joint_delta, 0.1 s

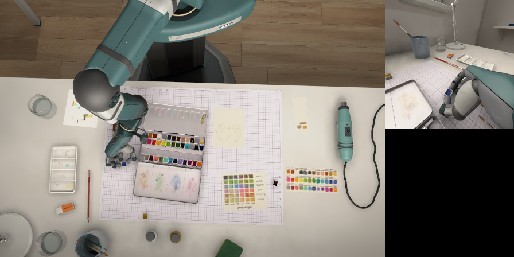R joints 47 80 115 -66 52, 396 -311 751, 61 4 -79, 6 -100 0, 9, tips 17 30 106, 18 63 108, 6 44 74. Torso joints 754. Camera 573 -121 2021, -18 6 -98, 29 96 0

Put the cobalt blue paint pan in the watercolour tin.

R500500500500500496t500502500i500495500m500500500
